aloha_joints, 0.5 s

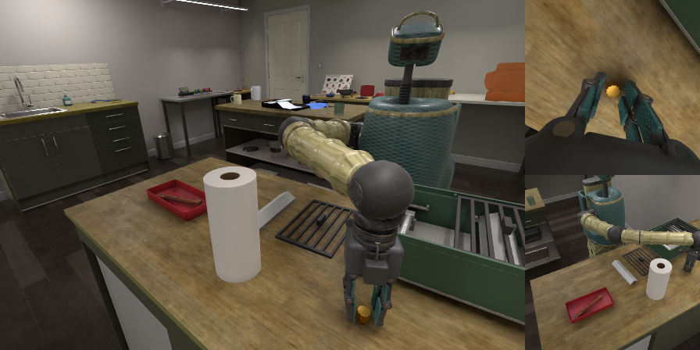R joints 104 -2 83 51 106 93 -155, 894 188 41, 0 1 -100, -47 88 0, 33. Torso joints 422. Camera 1271 288 453, -69 -60 -39, -64 76 -4
[1.819, -0.027, 1.454, 0.895, 1.842, 1.624, -2.713, 0.30, 0.422]

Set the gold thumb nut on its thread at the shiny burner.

[1.815, -0.027, 1.453, 0.896, 1.840, 1.621, -2.712, 0.30, 0.422]
